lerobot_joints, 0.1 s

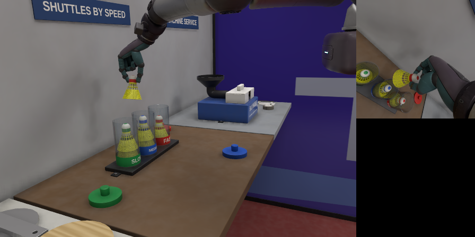R joints -36 92 -89 80 117 58 -56, 717 -48 1064, 3 -15 -99, 100 3 3, 11, tips 15 28 124, 15 65 125, 7 43 69, -10 41 61, -21 40 56. Torso joints 872. Base. Camera 229 798 1172, 35 -90 -25, -93 -36 -4
{"j1.pos": -36.0, "j2.pos": 92.0, "j3.pos": -89.4, "j4.pos": 79.9, "j5.pos": 117.4, "j6.pos": 57.6, "j7.pos": -55.9, "grip.pos": 12, "thumb_x.pos": 14.9, "thumb_y.pos": 27.7, "thumb_z.pos": 123.9, "index_x.pos": 15.2, "index_y.pos": 64.8, "index_z.pos": 125.3, "middle_x.pos": 6.7, "middle_y.pos": 43.4, "middle_z.pos": 68.9, "ring_x.pos": -9.5, "ring_y.pos": 41.0, "ring_z.pos": 60.9, "little_x.pos": -21.3, "little_y.pos": 40.2, "little_z.pos": 55.5, "t1.pos": 871.6, "forward.pos": 0.0, "left.pos": 0.0, "turn_left.pos": 0.0}

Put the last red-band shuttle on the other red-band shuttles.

{"j1.pos": -31.4, "j2.pos": 91.6, "j3.pos": -87.9, "j4.pos": 84.4, "j5.pos": 117.9, "j6.pos": 59.2, "j7.pos": -55.3, "grip.pos": 0, "thumb_x.pos": 15.1, "thumb_y.pos": 31.7, "thumb_z.pos": 123.1, "index_x.pos": 15.6, "index_y.pos": 61.6, "index_z.pos": 124.6, "middle_x.pos": 6.6, "middle_y.pos": 43.3, "middle_z.pos": 69.4, "ring_x.pos": -9.6, "ring_y.pos": 40.6, "ring_z.pos": 61.1, "little_x.pos": -21.2, "little_y.pos": 39.7, "little_z.pos": 56.0, "t1.pos": 871.1, "forward.pos": -0.2, "left.pos": 0.2, "turn_left.pos": 0.0}
